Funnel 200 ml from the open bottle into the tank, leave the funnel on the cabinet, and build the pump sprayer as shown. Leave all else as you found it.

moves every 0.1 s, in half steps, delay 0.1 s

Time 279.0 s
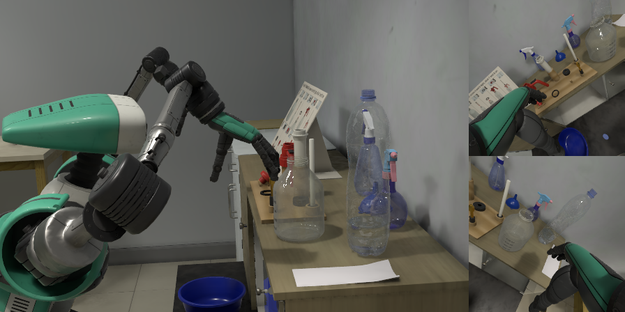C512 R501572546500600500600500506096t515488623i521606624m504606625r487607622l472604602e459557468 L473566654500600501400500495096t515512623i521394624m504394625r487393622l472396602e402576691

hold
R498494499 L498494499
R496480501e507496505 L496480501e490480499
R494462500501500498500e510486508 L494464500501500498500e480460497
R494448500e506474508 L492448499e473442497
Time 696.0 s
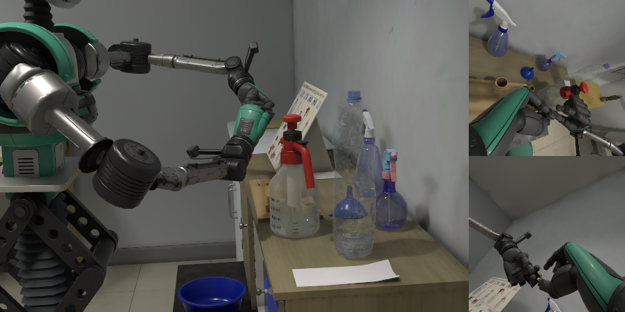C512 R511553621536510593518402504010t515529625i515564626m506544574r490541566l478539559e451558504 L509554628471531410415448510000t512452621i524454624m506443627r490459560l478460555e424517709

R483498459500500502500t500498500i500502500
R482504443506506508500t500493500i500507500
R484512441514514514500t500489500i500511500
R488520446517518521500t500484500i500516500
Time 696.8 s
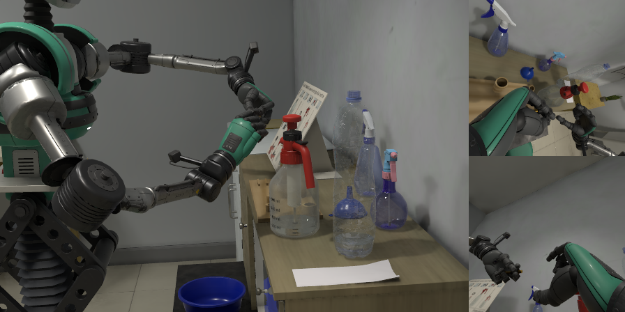C512 R508558602549506587537408485049t515504625i515591626m506544574r490541566l478539559e437564493 L509554628471531410415448510000t512452621i524454624m506443627r490459560l478460555e424517709

R495514466521518523500e466520497
R497512468523520523500e466520501
R499512470523518525500e466522505
R499508472523518525500e468520507
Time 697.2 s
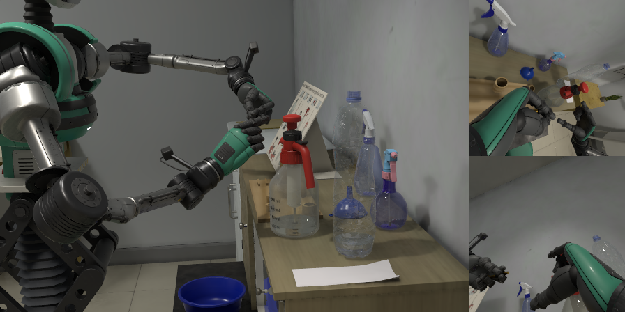C512 R508561595560502580549420466063t515494625i515599626m506544574r490541566l478539559e429569492 L509554628471531410415448510000t512452621i524454624m506443627r490459560l478460555e424517709

R499510474521518525500
R499508476521518523500
R501506476523516523500
R501508476523516523500
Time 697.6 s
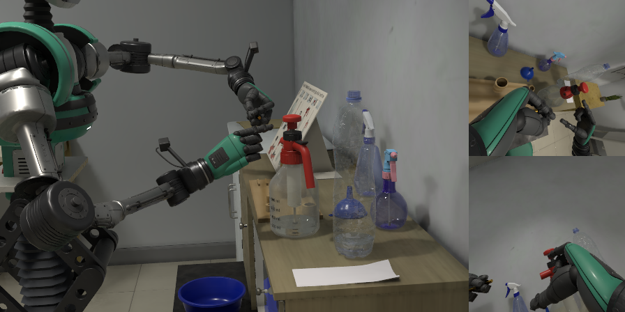C512 R509563589569502573557436448063t515494625i515599626m506544574r490541566l478539559e423573494 L509554628471531410415448510000t512452621i524454624m506443627r490459560l478460555e424517709

R501506478523518523500
R503506478523518525500
R503506478523516525500
R505506476521516525500
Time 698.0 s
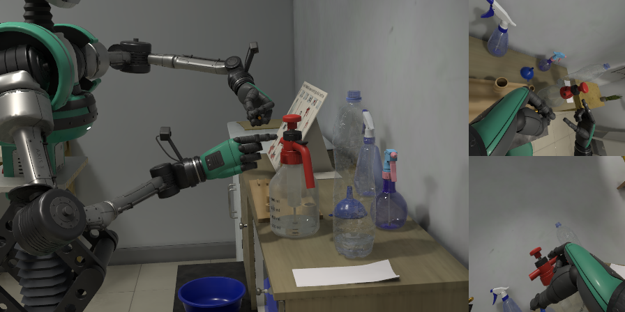C512 R510565584576504565559456432063t515494625i515599626m506544574r490541566l478539559e418576497 L509554628471531410415448510000t512452621i524454624m506443627r490459560l478460555e424517709

R505506476521518525500
R505508476521518525500
R507508476521516523500
R507508478519514523500
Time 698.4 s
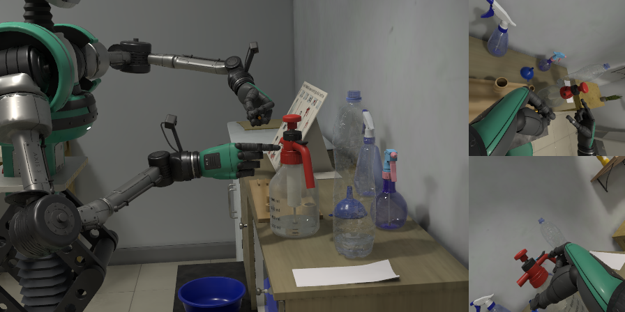C512 R511567579582509556557478421063t515494625i515599626m506544574r490541566l478539559e415579500 L509554628471531410415448510000t512452621i524454624m506443627r490459560l478460555e424517709

R505506480517514519500
R502504488510508512500
R500500496504504504500
R500500500
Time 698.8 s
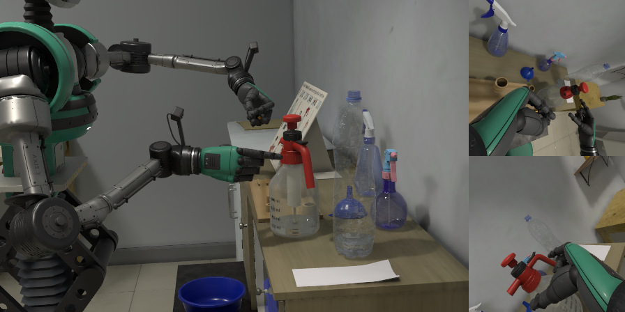C512 R512568575585514551553492415063t515494625i515599626m506544574r490541566l478539559e413581503 L509554628471531410415448510000t512452621i524454624m506443627r490459560l478460555e424517709

R500500500
hold
Ri501501500m500499504r500499501
Rt500498499i503503499m499501520r500497512l501498505
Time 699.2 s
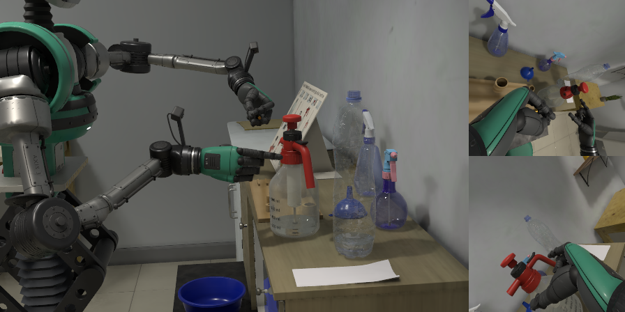C512 R512568575585514551552492415063t515494625i515599626m506544575r490541566l478539559e413581504 L509554628471531410415448510000t512452621i524454624m506443627r490459560l478460555e424517709

Rt500495499i504505499m498522542r499508538l501501526
Rt500494499i505505499m498555545r496544554l497524546
Rm499554530r498567542l492560540 Li501497501
Rm500538509r499552520l492563518
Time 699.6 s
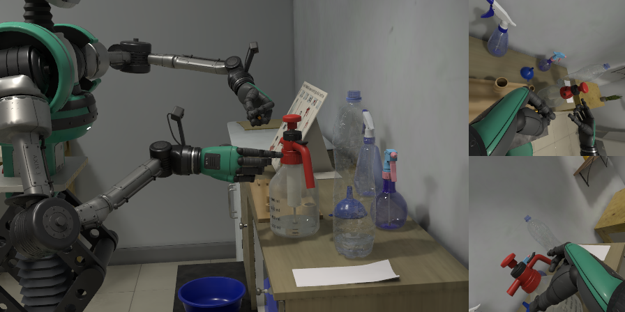C512 R512568575585514551552492415086t515489623i520604625m504576623r488560615l478547597e413581504 L509554628471531410415448510000t512452621i524454624m506443627r490459560l478460555e424517709

Rm500519500r501525501l496538499
Rr500511498l500513495
Rl500506497
Rl500506497
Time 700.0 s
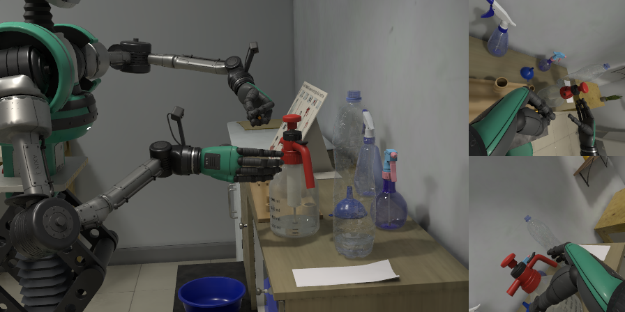C512 R512568575585514551552492415096t515488623i521605625m504605625r488603622l472600605e413581504 L509554628471531410415448510000t512452621i524454624m506442627r490459560l478460555e424517709

Rt500505501i500499500m500499500r500499500l500501500
R504500502t500509501i500493501m500493500r500492500l501495503
R510502506i500488501m500488500r500488500l501492504
R516504511t500506500m500488500r500489500l500493503e516500507
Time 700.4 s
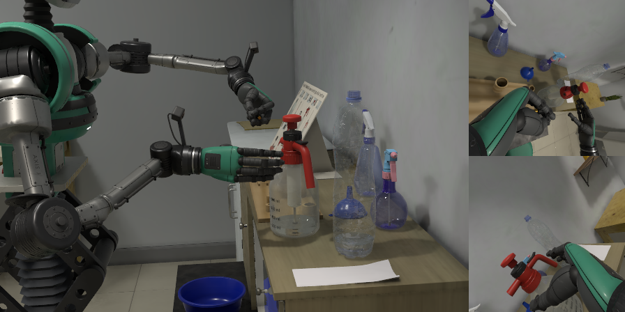C512 R513568575585514551552492415090t515495624i521598627m504602625r488601622l472600604e413581504 L508554628471531410415448510000t512452621i524454624m506442627r490459560l478460555e424517709

R516504511t500505500m500495500r500495500l500498501
R516502511i500501499m500497500r500498500l500499501
R516502509t500505501l500499501
R516502509t500501500m500499500
